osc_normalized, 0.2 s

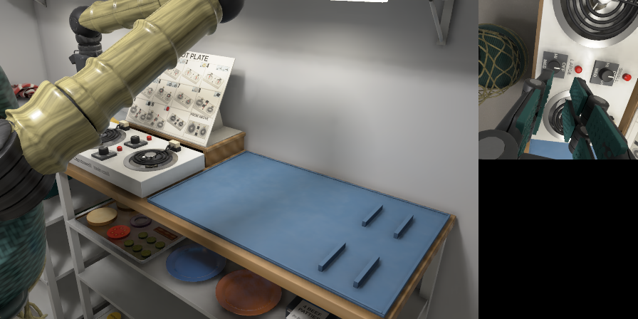R 515 201 1091, 2 1 -100, 99 -12 2, 23. Base. Camera -146 -884 1444, 71 58 -41, 63 -77 0

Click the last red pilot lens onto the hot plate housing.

done
